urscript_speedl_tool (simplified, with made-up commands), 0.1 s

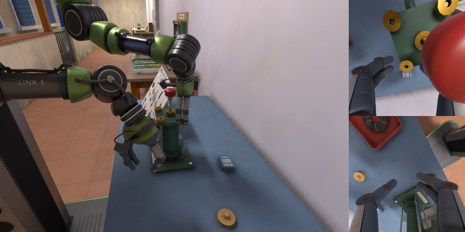R -81 363 367, 0 100 0, -94 0 34, 40, tips 0 -30 146, 12 28 146, -12 28 147. L 38 311 563, 0 100 0, 18 0 98, 55, tips 0 37 146, 12 -36 147, -12 -36 147. Base. Camera 1259, 1 49 87, 100 -1 0

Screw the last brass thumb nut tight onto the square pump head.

right: speedl(in_tool([0.000, 0.000, 0.000, 0.00, 0.00, 0.00]), a=5)
right: rq_move(173)
right: set_thumb([0.000, 0.000, 0.000])
right: set_index([0.000, 0.000, 0.000])
right: set_middle([0.000, 0.000, 0.000])
left: speedl(in_tool([0.000, 0.001, 0.003, -0.02, -0.01, -0.80]), a=5)
left: rq_move(152)
left: set_thumb([0.000, -0.036, -0.009])
left: set_index([0.000, 0.021, -0.005])
left: set_middle([0.000, 0.024, -0.005])
set_base([0.000, 0.000, 0.00])
